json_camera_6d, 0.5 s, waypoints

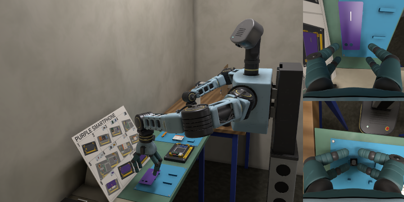R 295 180 1768, 32 93 19, -29 29 -91, 16, tips 19 -16 109, 19 16 109, -19 15 109, -19 -16 109. L -18 291 1245, 4 96 29, 93 7 -35, 63, tips 19 40 131, 19 -40 131, -19 -40 131, -19 40 131. Base. Camera 1512, -4 -96 -29
{"right": {"position": [0.295, 0.180, 1.768], "rotation": [0.901, -0.242, -0.360, -0.287, 0.289, -0.913], "gripper": 0.016, "thumb": [0.019, -0.016, 0.109], "index": [0.019, 0.016, 0.109], "middle": [-0.019, 0.015, 0.109], "ring": [-0.019, -0.016, 0.109]}, "left": {"position": [-0.018, 0.291, 1.245], "rotation": [0.354, -0.287, 0.890, 0.934, 0.070, -0.349], "gripper": 0.063, "thumb": [0.019, 0.040, 0.131], "index": [0.019, -0.040, 0.131], "middle": [-0.019, -0.040, 0.131], "ring": [-0.019, 0.040, 0.131]}, "base": [0.000, 0.000, 0.000]}

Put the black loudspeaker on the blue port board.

{"right": {"position": [0.294, 0.183, 1.769], "rotation": [0.902, -0.239, -0.359, -0.287, 0.289, -0.913], "gripper": 0.005, "thumb": [0.019, -0.011, 0.109], "index": [0.019, 0.011, 0.109], "middle": [-0.019, 0.010, 0.109], "ring": [-0.019, -0.011, 0.109]}, "left": {"position": [-0.018, 0.291, 1.245], "rotation": [0.354, -0.287, 0.890, 0.934, 0.070, -0.349], "gripper": 0.064, "thumb": [0.019, 0.040, 0.131], "index": [0.019, -0.039, 0.131], "middle": [-0.019, -0.039, 0.131], "ring": [-0.019, 0.039, 0.131]}, "base": [0.000, 0.000, 0.000]}
